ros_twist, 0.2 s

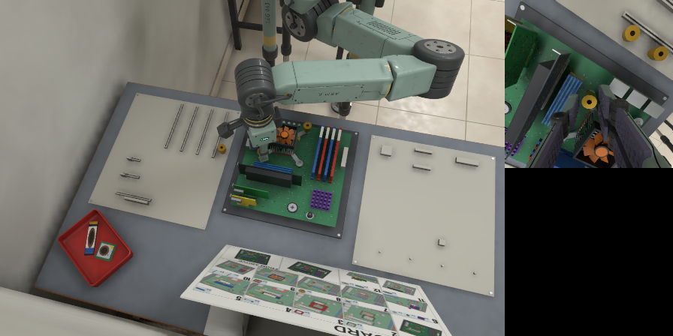R 596 -41 848, 0 0 -100, -86 -51 0, 25. Base. Camera 1014 102 1681, -40 -16 -90, -24 97 -7

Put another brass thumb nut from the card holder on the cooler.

twist: {linear: {x: -0.002, y: -0.024, z: 0.068}, angular: {x: 0.00, y: 0.00, z: 0.59}}
gripper: {position: 0.025}
cmd_vel: {linear: {x: 0.000, y: 0.000}, angular: {z: 0.00}}
